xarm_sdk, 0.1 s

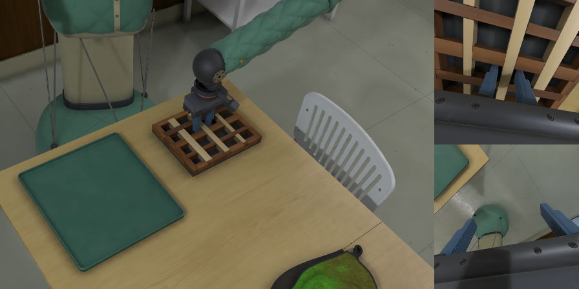R 590 -374 313, 0 0 -100, 0 -100 0, 110. L 603 231 25, -1 1 -100, 43 -91 -1, 29. Camera 1646 -97 1120, -64 24 -73, 22 97 12
right.set_servo_cartesian([590.2, -373.7, 312.8, 180.0, 0.1, 0.0])
right.set_gripper_position(850)
left.set_servo_cartesian([602.5, 231.5, 24.6, -179.4, 0.6, 25.2])
left.set_gripper_position(222)

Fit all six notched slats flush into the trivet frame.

right.set_servo_cartesian([590.1, -373.7, 312.8, 179.9, 0.1, 0.0])
left.set_servo_cartesian([602.6, 231.3, 49.4, -179.4, 0.5, 25.2])
